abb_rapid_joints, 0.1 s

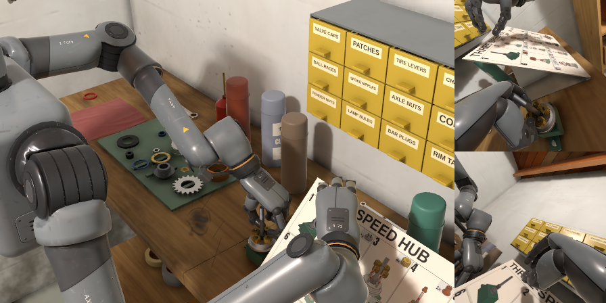R joints -11 22 41 120 109 -71 -57, 472 -359 1131, 62 55 -56, 40 39 83, 12, tips 17 32 124, 25 61 124, 6 61 124, -14 61 121. L joints 83 24 -98 98 56 -32 38, 468 -195 963, 1 -1 -100, -31 95 -1, 2, tips 17 -32 108, 25 -57 109, 6 -44 67, -13 -41 60. Torso joints 755. Base. Camera -139 -918 1780, 48 68 -54, 80 -60 -5
T_ROB_R: MoveAbsJ [-10.5,21.9,40.6,120.2,109.1,-71.1,-56.6], vmax, fine, tool0;
T_ROB_R: g_MoveTo 12.5;
T_ROB_R: Set_thumb [16.7,32.3,123.6];
T_ROB_R: Set_index [24.8,61.2,124.5];
T_ROB_R: Set_middle [5.6,61.4,124.3];
T_ROB_R: Set_ring [-13.9,61.4,121.3];
T_ROB_L: MoveAbsJ [82.8,23.9,-97.6,98.2,56.2,-32.3,38.0], vmax, fine, tool0;
T_ROB_L: g_MoveTo 2.4;
T_ROB_L: Set_thumb [17.2,-31.7,107.5];
T_ROB_L: Set_index [24.9,-57.4,108.9];
T_ROB_L: Set_middle [5.6,-43.7,66.7];
T_ROB_L: Set_ring [-13.4,-41.4,59.7];
Set_torso [754.6];
Set_base [0.0,0.0,0.0];

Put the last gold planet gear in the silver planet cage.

T_ROB_R: MoveAbsJ [-10.5,21.9,40.7,120.1,109.2,-71.1,-56.6], vmax, fine, tool0;
T_ROB_R: Set_thumb [17.1,31.9,123.3];
T_ROB_R: Set_index [24.7,61.4,124.5];
T_ROB_R: Set_middle [5.6,60.7,124.6];
T_ROB_R: Set_ring [-13.9,61.3,121.3];
T_ROB_L: MoveAbsJ [82.4,23.7,-97.7,97.9,55.7,-32.3,38.1], vmax, fine, tool0;
T_ROB_L: g_MoveTo 0.4;
T_ROB_L: Set_thumb [18.3,-34.9,106.4];
T_ROB_L: Set_index [24.9,-54.5,107.5];
T_ROB_L: Set_middle [5.6,-43.8,67.5];
T_ROB_L: Set_ring [-13.3,-41.4,59.6];
